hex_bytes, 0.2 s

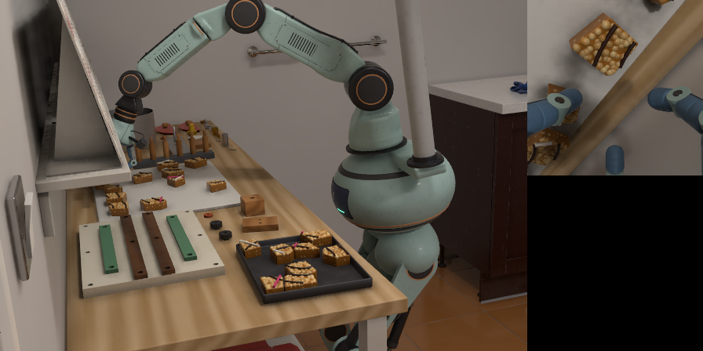R -456 477 1752, -40 91 -12, -83 -41 -38, 65, tips 0 -40 147, 35 20 147, -35 20 147. Base. Camera 1418, -2 28 96, 100 6 0

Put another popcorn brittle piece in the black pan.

68784086E7DA7FC8058AE800800800800800800800800800800800800
